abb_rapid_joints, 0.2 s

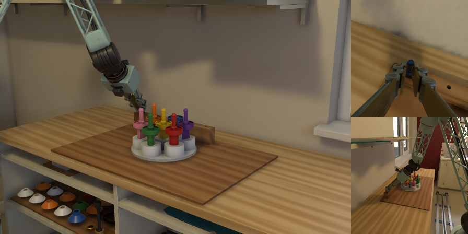R joints 40 25 132 101 37 -148, 677 -282 984, 69 19 -70, 26 -96 0, 14. Torso joints 43. Base. Camera -573 -1493 1423, 75 61 -27, 63 -78 0
MoveAbsJ [39.9,25.4,132.2,100.6,36.7,-148.3], vmax, fine, tool0;
g_MoveTo 13.7;
Set_torso [42.9];
Set_base [0.0,0.0,0.0];

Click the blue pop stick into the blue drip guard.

MoveAbsJ [39.9,25.2,132.2,100.3,36.7,-147.9], vmax, fine, tool0;
g_MoveTo 0.0;
